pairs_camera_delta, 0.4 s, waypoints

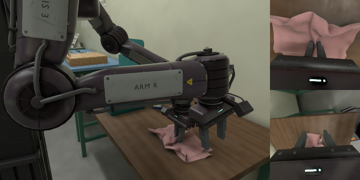R 216 136 504, 21 88 43, -86 37 -34, 50. L 179 197 747, 0 94 33, -48 -29 83, 12. Base. Camera 446, 0 -94 -33

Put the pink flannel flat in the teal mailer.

R: position x=+0 y=+0 z=+0 | L: position x=+0 y=+1 z=+0 rotation rx=+0.0 ry=+0.1 rz=-0.4 grip=-4
